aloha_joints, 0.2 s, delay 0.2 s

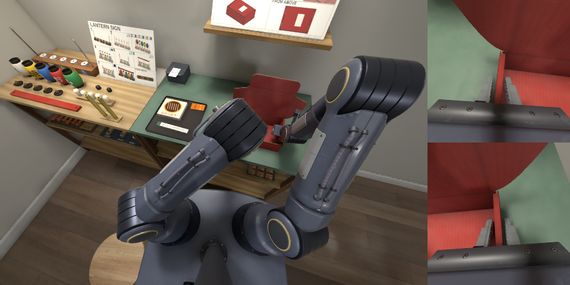R joints -18 38 -37 122 -8 -17 10, 503 -295 29, 60 -12 -79, -21 -98 -1, 22. L joints -63 69 -41 97 -2 1 38, 551 -82 32, 64 -11 -76, -16 -99 0, 22. Torso joints 495. Base. Head 5 60. Camera 39 4 672, 50 4 -87, 9 -100 0
[-1.099, 1.204, -0.709, 1.688, -0.034, 0.012, 0.659, 0.20, -0.314, 0.672, -0.653, 2.136, -0.144, -0.304, 0.169, 0.20, 0.495, 0.000, 0.000, 0.000, 0.086, 1.046]

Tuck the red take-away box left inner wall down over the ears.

[-1.092, 1.237, -0.706, 1.684, -0.026, -0.017, 0.667, 0.20, -0.312, 0.674, -0.651, 2.133, -0.144, -0.303, 0.170, 0.20, 0.495, 0.000, 0.000, 0.000, 0.085, 1.045]
